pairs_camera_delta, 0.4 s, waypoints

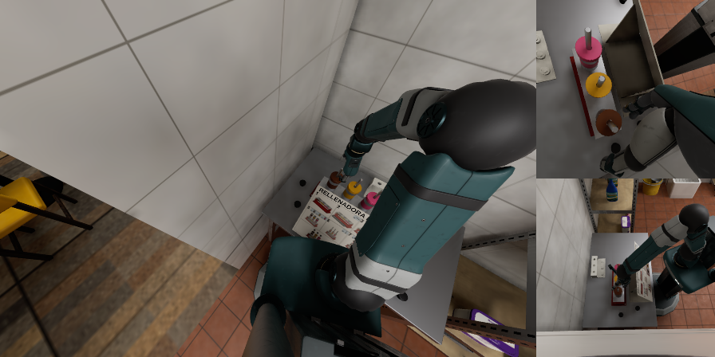R 324 -55 762, 5 -11 99, -7 99 11, 77, tips 15 6 125, 23 99 126, 6 97 126. Base. Camera 931, 0 -51 -86

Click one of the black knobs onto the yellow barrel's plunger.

position x=-49 y=-46 z=+43 rotation rx=-7.7 ry=-5.0 rz=-5.2 grip=-17 thumb thumb_x=+0 thumb_y=+4 thumb_z=+0 index index_x=+0 index_y=-13 index_z=-1 middle middle_x=+0 middle_y=-11 middle_z=+0 | base forward=+0 left=+0 turn_left=+0.0
